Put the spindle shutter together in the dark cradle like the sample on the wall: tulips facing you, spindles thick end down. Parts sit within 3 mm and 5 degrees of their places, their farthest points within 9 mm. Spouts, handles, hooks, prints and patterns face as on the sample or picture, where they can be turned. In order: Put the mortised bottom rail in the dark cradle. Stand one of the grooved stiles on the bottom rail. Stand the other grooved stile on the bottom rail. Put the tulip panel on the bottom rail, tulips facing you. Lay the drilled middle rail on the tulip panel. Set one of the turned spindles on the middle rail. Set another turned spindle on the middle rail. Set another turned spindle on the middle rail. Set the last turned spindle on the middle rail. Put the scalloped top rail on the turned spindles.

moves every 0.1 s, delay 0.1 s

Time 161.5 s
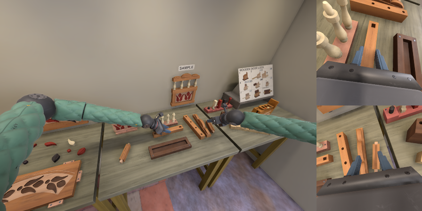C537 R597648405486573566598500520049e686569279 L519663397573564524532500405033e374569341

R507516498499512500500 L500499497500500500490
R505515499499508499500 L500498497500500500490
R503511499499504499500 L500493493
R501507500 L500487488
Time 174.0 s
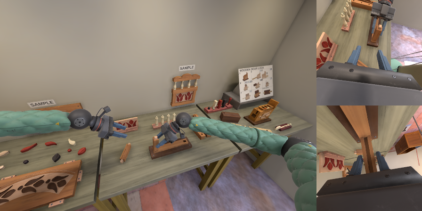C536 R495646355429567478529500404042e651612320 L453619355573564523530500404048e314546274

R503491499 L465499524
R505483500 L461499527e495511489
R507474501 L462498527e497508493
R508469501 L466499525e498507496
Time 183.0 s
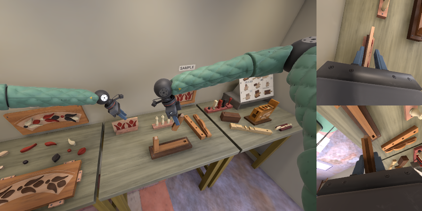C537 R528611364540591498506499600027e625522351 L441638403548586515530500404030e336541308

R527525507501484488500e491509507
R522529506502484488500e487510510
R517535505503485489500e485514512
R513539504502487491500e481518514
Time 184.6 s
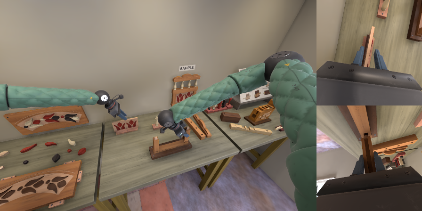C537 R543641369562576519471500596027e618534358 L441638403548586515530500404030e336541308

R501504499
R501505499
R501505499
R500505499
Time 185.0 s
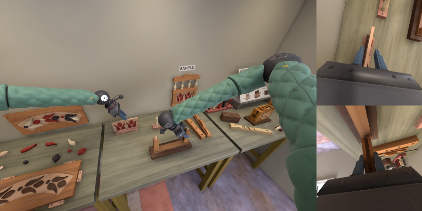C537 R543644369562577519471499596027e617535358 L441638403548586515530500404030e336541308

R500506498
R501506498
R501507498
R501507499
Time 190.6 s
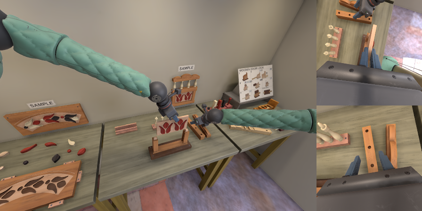C537 R567654407475576559593501537054e675564305 L524606364548587515530500404008e387500335

R499509500
R499502500
hold
hold
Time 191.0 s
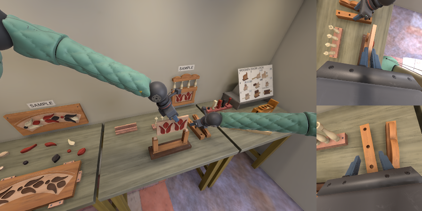C537 R567657407475576560593502536054e675565306 L524606364548587515530500404008e387500334

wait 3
R498498499 L498498498
hold
R498498498
L498499499
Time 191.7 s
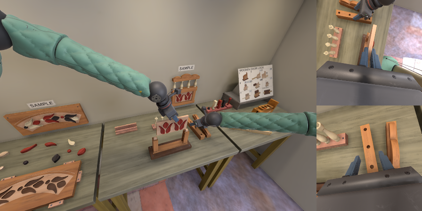C537 R567657408475576560593502537054e674565306 L523606364548587515530500404008e387499334

hold
hold
hold
L499500498
L499501498
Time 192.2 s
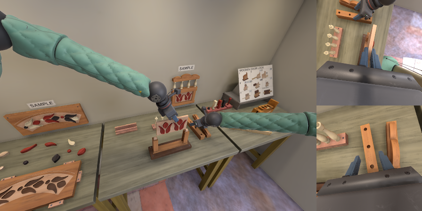C537 R567657407475576560593502537054e675565306 L523606364548587515530500404008e387500334

L499503498500499500500
L499504499
L499505498
L499504498
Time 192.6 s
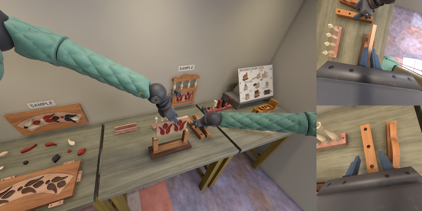C537 R566657407475576560593502537054e675565306 L523609364548587515530500405008e387501335

L499504498
L499504499
L499504499
L499504498
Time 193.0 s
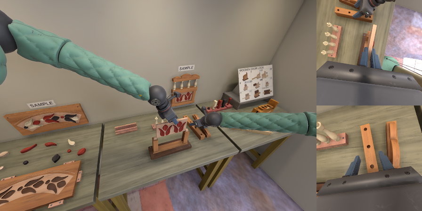C537 R566657407475576560593502537054e675565306 L523611364548587515530500405008e388502336

L499504498
L499504498
L499504499
L499504498
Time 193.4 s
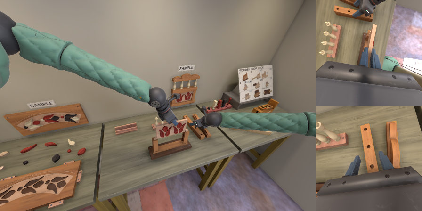C537 R566657407475576560593502537054e675565306 L523614364548587515530500405008e388504337

L499503498
hold
hold
hold
L499505499e505506505
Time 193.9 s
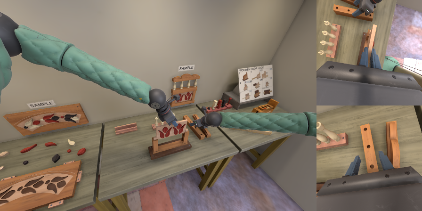C537 R566657407475576560593502537054e675565306 L523615364548587515530500405008e388504337

L499512499e507510507
L500519499e507516510
L499522498e508521511
L499525498e507521511
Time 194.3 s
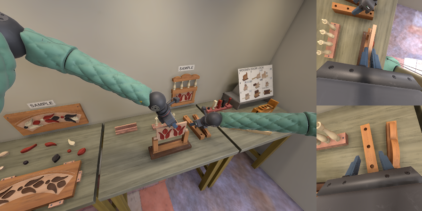C537 R566657407475576560593502537054e674565306 L523620364548587515530500405008e390506339

L499525498e507523511
R499498499 L499524498e506522510
L499524499500501500500e506522510
L499520499e505518508
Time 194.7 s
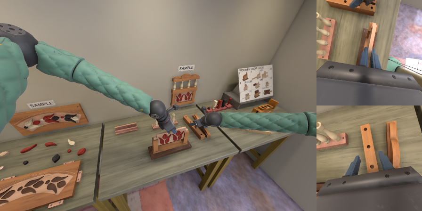C537 R566657407475576560593502537054e675565306 L523631364548587515530500405008e391514342

L499515499e506515507
L499509498e505511505
L499506498e504508504
Le504505503
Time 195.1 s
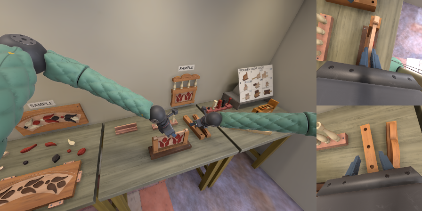C537 R566657407475576560593502537054e674565306 L523638364548587514530500404008e392520344

L499500498
hold
hold
R498505501501500499500 L499500498500500500515
R498512504501500498500 L499499498
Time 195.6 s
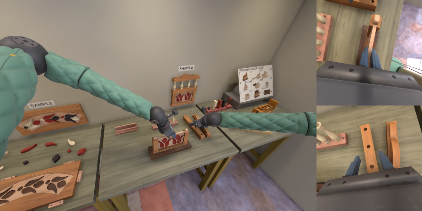C537 R566657407475576560593502537054e674565306 L523638364548586515530500404008e392521345

R497516505e490508515
R497516505e490506515 L499498498
R498512504 L497492498
R498507502501500500460 L494484497e498488496
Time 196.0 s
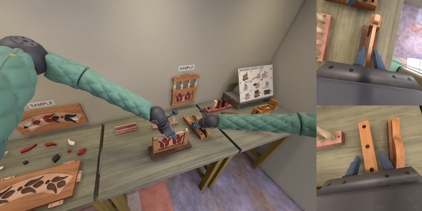C537 R566663410476576561593500537054e672568310 L523638364548587515530500404023e392521344

R499502500501501500460 L489478495e492482492
R499499499500500500460 L484474494e488481489
R499498498500500500460 L475473493e478479484
R499499499500500499490 L468474492e473482481
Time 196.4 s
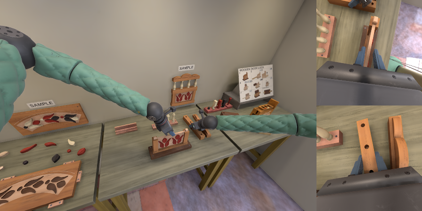C537 R565665410476575561593500536034e671569311 L519630363548586515530500404023e387514340

R499498499500500499490 L460474491e465484476
R500497499500500500490 L454474490e459485471
R500491499 L451476489e456490467
R499482498500499500500 L451478488e454494465
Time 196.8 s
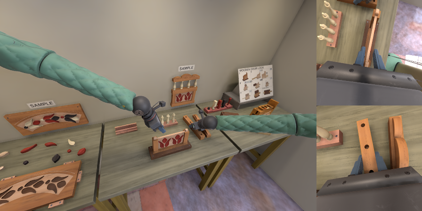C537 R565666410477575561593499536034e671569311 L503620360548586515530500404023e372505329

R496471496500494500500 L451480488e454500464
R493464494500488500500 L451480490e454503462
R490462492500483500500 L450481489e453508459
R487463489500481500500 L450482490e453514458
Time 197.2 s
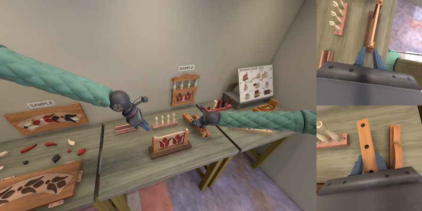C537 R564655409471576559590499544034e674564308 L483611355548586515530500404023e351502312

R484466486500480500500 L453482490e450530458
R482469484500480500500 L457484491e458531461
R480471482500480500500 L465488493
R479472480500480500500 L475490495
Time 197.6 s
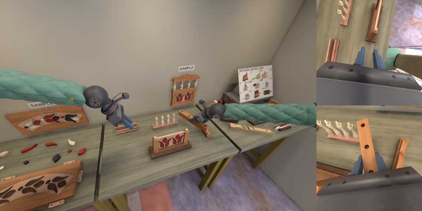C536 R558640404454576547571499570034e677554305 L462604352548586515530500404023e329512289

R477475478500480500500 L485493496
R476478476500480500500 L491496497
R474480475499480500500
R474482475499480500500e492494513 L498498499
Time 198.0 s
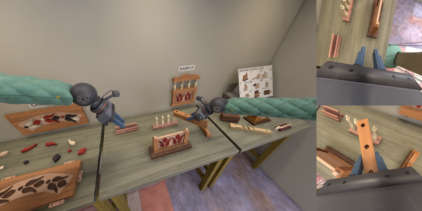C536 R549631396444576534551499586034e677551305 L456602351548586515529500404023e325514284

R473483474500480500500e492494514
R472484472500480500500e490497516
R472485472500480500500e490498517
R474487472500480500500e487500519
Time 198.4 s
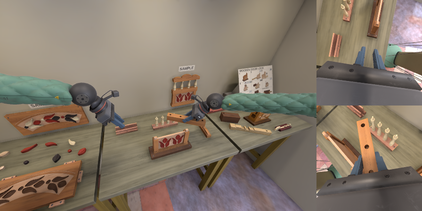C536 R539625385437576517525500597034e674549308 L456602351548587515529500404023e325514283

R474486472500480501500e486500520
R474488472500480501500e486500521
R475490473500481500500
R475493473500481500500
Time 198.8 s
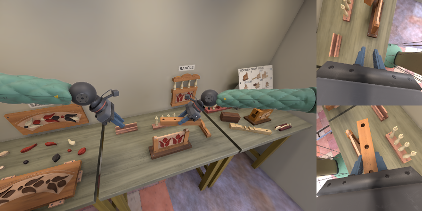C536 R528620374434575498496500600034e671548314 L456601351548587515529500404023e325514283

R477496476500485500500
R480501479500488500500
R486507485500493500500
R491512490
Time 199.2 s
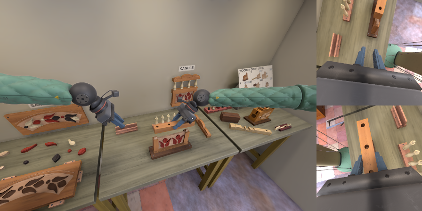C536 R518620364437576482472500596034e664549323 L456601351548587515529500404023e325514283

R496511494500499500500
R498508497
R499503499
hold
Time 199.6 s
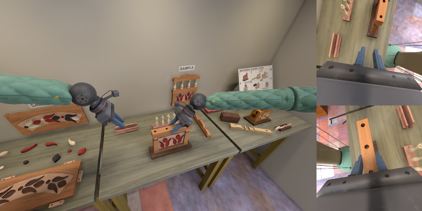C536 R516624362437576481470500596034e663551325 L456601350548587515529500404023e325514283

R500499499
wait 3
R500498499
R501498499
hold
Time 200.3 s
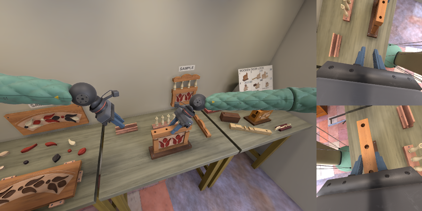C536 R516625362437576481470500596034e663551325 L456601350548587515529500404023e325514283

hold
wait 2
R500499499499500500500
R500501499e496501505
R500502499e496500505
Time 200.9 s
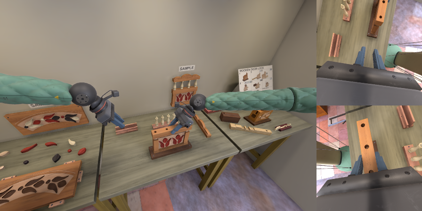C536 R516625362437575480470501596034e663551325 L456601350548587515529500404023e325514283

R500503500e496502505
R500504499e496503505
R500504499
R500504499
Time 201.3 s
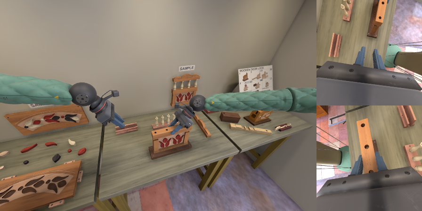C536 R516627362437575480470501596034e663551325 L456602350548587515529500404023e325514283

R500504499
R500505499
R500505499
R500506499
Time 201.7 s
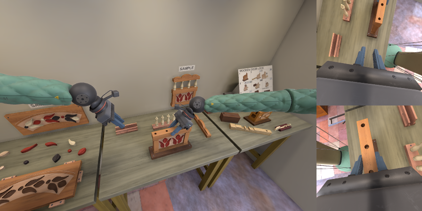C536 R516629362437575480470500596034e663552325 L456602351548587515529500404023e325514283

R500506499
R500506499
R500506498500500500500
R500499499
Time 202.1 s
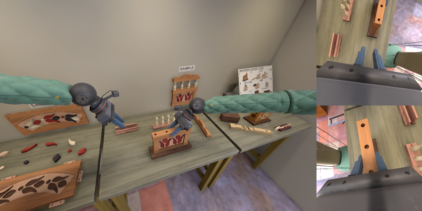C536 R516630363437575480471500596034e662553326 L456602351548586515529500404023e325514284

hold
hold
hold
hold
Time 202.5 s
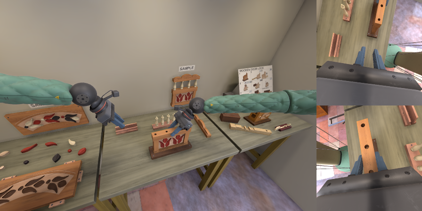C536 R516630362437575480471501596034e662553326 L456602351548587515529500404023e325514284

hold
R500499498 L501499499500500500513
R500499498 L504503504
R500499497500500500514 L508507511501499499500
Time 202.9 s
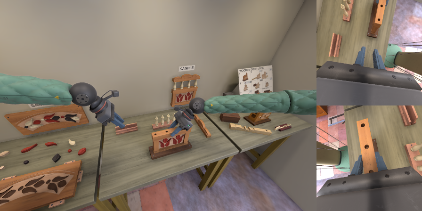C536 R516630362437575480471500596034e663553326 L456602351548587515529500404023e325514284

L514513521501495497500
R500499498500500500500 L519518529502492495500e520504534
L524523535503490494500
R501498499 L526524538504489493500
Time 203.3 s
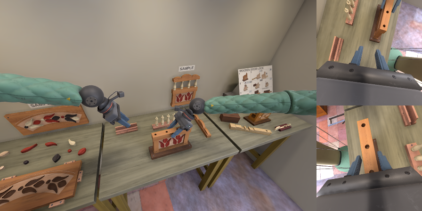C536 R517630362437575481471500596048e663553325 L461607359550584519535500406036e330515293

R503491500 L527526540504488492500
R505484502 L527526541505487492500
R507479503 L526526540505487493500
R510478503500501500500 L525526539505487493500e517552534
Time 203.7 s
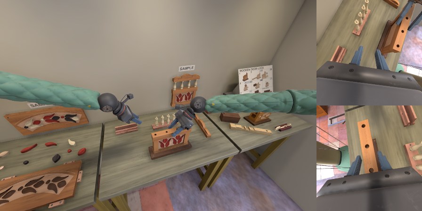C537 R518627362437575481471500596048e664552323 L472618376554578532550500414036e340521308

R516480506500505501500 L525527540506487493500e516563531
R521484509499508501500 L525526539506487493500e516567527
R528488513499511502500 L524527537506488493500
R532491516500514503500 L522525533506489494500
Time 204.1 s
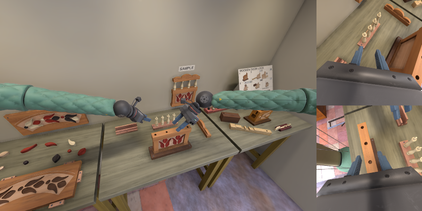C537 R524620365435574484477500597048e669550316 L483630393554570546565500424036e346545320

R538495519500517503500 L517522526504492496500
R542496521500519503500 L512515518503495498500e516530512
R545498522501519504500e519505465 L506509511e512516509
R544500522501519504500 L504506504e509507507
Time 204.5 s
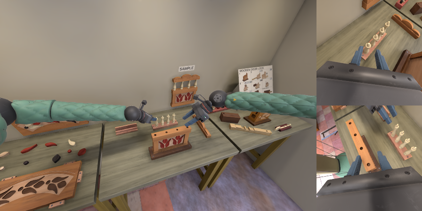C537 R540618373430571500500500600048e678553300 L491640405552564556573500432036e352564326

R543501522501519503500 Le505503504
R543503522501519503500 L499500500
R543502523501519503500
R541502521501517503500
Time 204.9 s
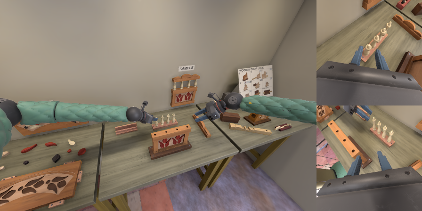C536 R561619385429567523530500595048e686555282 L492641406552564557574500432036e353566327

R532501516501513502500
R524501511501508501500
R515500507501504500500
R509499504
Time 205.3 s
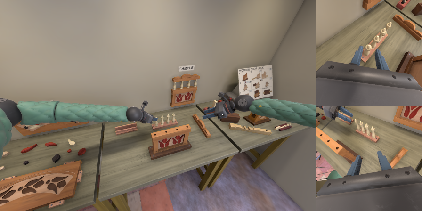C536 R573620391432565534545500589048e688556276 L492641407552564557574500432036e353566327

R503498501500501500500
hold
hold
hold
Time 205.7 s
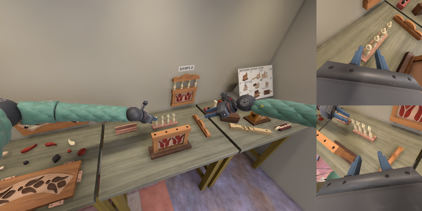C536 R576620392432564536547500588048e688556275 L492641406552564557574500432036e353566327

hold
hold
R498498498
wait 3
R492501503500500500489 L502502501
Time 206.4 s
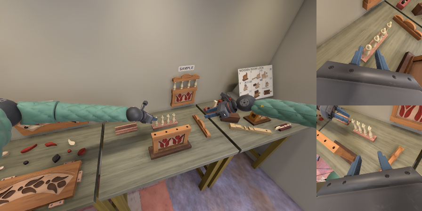C536 R575620392432564536547500588048e688556275 L492641406552564557574500432036e353566327

R485504507 L505507504
R475509514500501500500 L507512508
R467512519500502500500e483494546 L508514511e516510511
R459515523500502499500 L508513509500500499500e517510511
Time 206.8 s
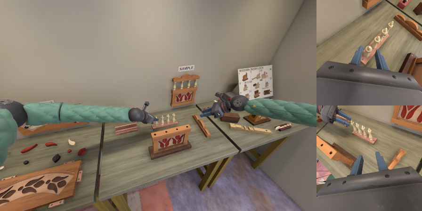C536 R568623397432564536548500588037e686556282 L494645409552564557574500432036e355569329

R456515525501503499500 L506510506e514507509
R455517525500503500500 L504506503e511506507
R456517524500503500500 L502502502500500500464
R458519523500503500500 L501500500
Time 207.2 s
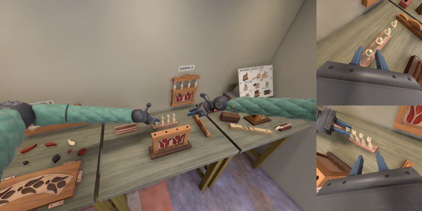C537 R550631408434565538551501586037e677553303 L497649412552564557574500432036e359572331

R461518521501503500500
R470516516
R478513510
R488509506500501499500
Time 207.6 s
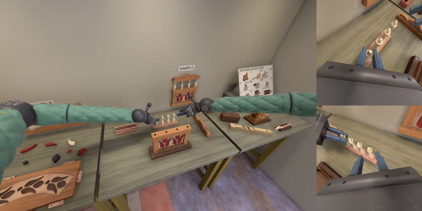C537 R536639416435565540553500585037e665553321 L498649412552564556574499432019e360572331

R493504502e487501515
R496501500 L499494498
L499487498
L500479497
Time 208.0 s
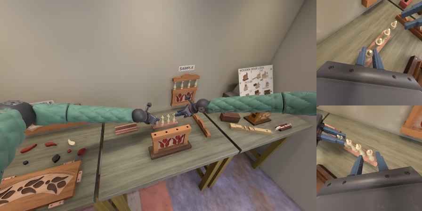C537 R534641418436565541554500584037e662554325 L498648412552564556574500432019e360572331

L501473495501501500500e503481504
L502469489500502500500e501476503
L504468483500504500500e500473502
L507467476500506500500e499471501
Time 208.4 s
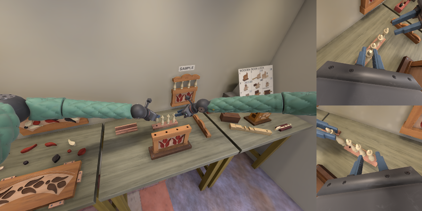C537 R534641418436565541554500584037e662554325 L498638409553564556573500431019e359564331

R498498498e495504506 L509464470500507500500e499469500
Re496502506 L510464464500508500500e497469498
L511461461500509500500e497467497
L512464459500509500500e501468498
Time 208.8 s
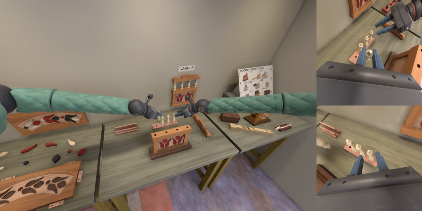C537 R534642418436565541554500584037e662555325 L502624396559564550565500424019e356553329

Re493500506 L513463457500509500500e502467498
L513464456500509500500e501467497
L512467456499509500500e502470497
L512471457499508500500e504474498
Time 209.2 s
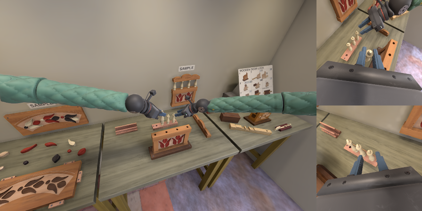C537 R534641418436565541554500584037e662554325 L508607377565564541553500415019e355536327

L511475461500507500500e504478499
L509485468500505500500e504488501
L507494475500504500500e505497503
L504503483e504506504
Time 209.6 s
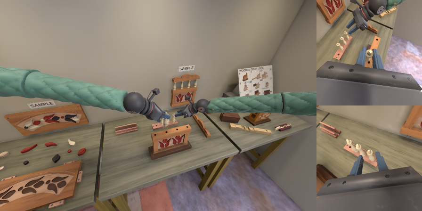C537 R534642418436565541554500584037e661554326 L512601365568564537547500412019e355531326

L502509489e504511505
L500510494
L500507497
L499503498
